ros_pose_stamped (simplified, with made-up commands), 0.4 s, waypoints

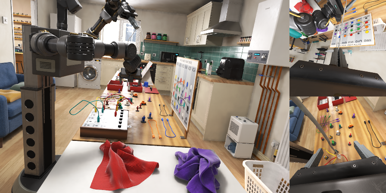R 527 -92 1015, -14 77 -62, 98 18 0, 99. L 538 -110 1333, 61 -35 -71, 50 86 1, 3. Base. Camera 716 -1257 1215, -8 97 -23, 99 10 10
right_pose: {position: {x: 0.5266, y: -0.0916, z: 1.0150}, orientation: {x: -0.578, y: -0.689, z: -0.280, w: 0.337}}
right_gripper: {position: 0.0987}
left_pose: {position: {x: 0.5380, y: -0.1099, z: 1.3325}, orientation: {x: 0.241, y: 0.891, z: -0.097, w: 0.371}}
left_gripper: {position: 0.0026}
base: {forward: 0.0000, left: 0.0000, turn_left: 0.000}

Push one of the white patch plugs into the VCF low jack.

right_pose: {position: {x: 0.5248, y: -0.0816, z: 1.0149}, orientation: {x: -0.578, y: -0.688, z: -0.281, w: 0.337}}
right_gripper: {position: 0.0800}
left_pose: {position: {x: 0.5378, y: -0.1103, z: 1.3326}, orientation: {x: 0.242, y: 0.891, z: -0.097, w: 0.371}}
left_gripper: {position: 0.0000}
